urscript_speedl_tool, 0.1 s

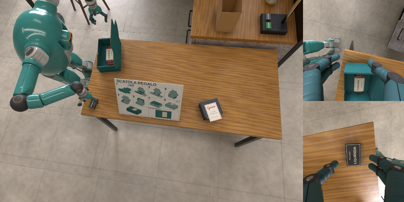R -537 1304 474, -2 100 -1, -96 -1 28, 73, tips 0 -45 146, 12 45 147, -12 44 146. L -486 1199 1066, 0 100 0, 100 0 4, 66, tips 0 42 146, 12 -41 147, -12 -41 147. Base. Camera 1364, -8 94 33, 100 8 0

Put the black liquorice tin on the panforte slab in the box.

speedl(in_tool([0.000, -0.001, 0.108, 0.00, 0.00, 0.00]), a=5) # right
rq_move(118) # right
set_thumb([0.000, 0.000, 0.000]) # right
set_index([0.000, -0.010, 0.001]) # right
set_middle([0.000, -0.014, 0.000]) # right
speedl(in_tool([0.000, 0.000, 0.000, 0.00, 0.00, 0.00]), a=5) # left
rq_move(121) # left
set_thumb([0.000, 0.000, 0.000]) # left
set_index([0.000, 0.000, 0.000]) # left
set_middle([0.000, 0.000, 0.000]) # left
set_base([0.000, 0.000, 0.00])
